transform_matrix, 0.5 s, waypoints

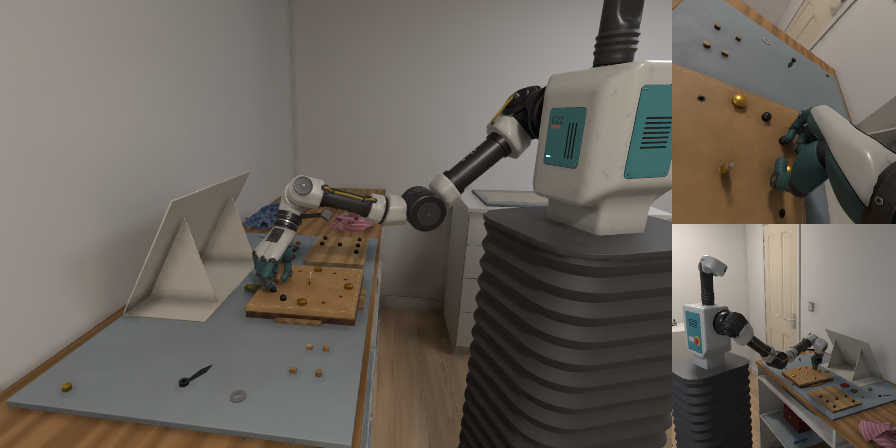R 621 -193 47, 1 0 -100, 65 76 1, 14, tips 17 27 106, 17 67 107, 7 43 74, -10 41 65, -21 40 57. Base. Camera 635 620 434, -18 -94 -28, -98 19 0
matrix: -0.762 0.647 0.013 0.621 0.647 0.762 0.005 -0.193 -0.007 0.012 -1.000 0.047; gripper: 0.014; thumb: 0.017 0.027 0.106; index: 0.017 0.067 0.107; middle: 0.007 0.043 0.074; ring: -0.010 0.041 0.065; little: -0.021 0.040 0.057
base: 0.000 0.000 0.000

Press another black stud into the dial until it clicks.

matrix: -0.761 0.649 0.003 0.617 0.649 0.761 -0.001 -0.194 -0.003 0.002 -1.000 0.025; gripper: 0.013; index: 0.017 0.068 0.110; ring: -0.010 0.040 0.066; little: -0.021 0.040 0.059
base: 0.000 0.000 -0.001
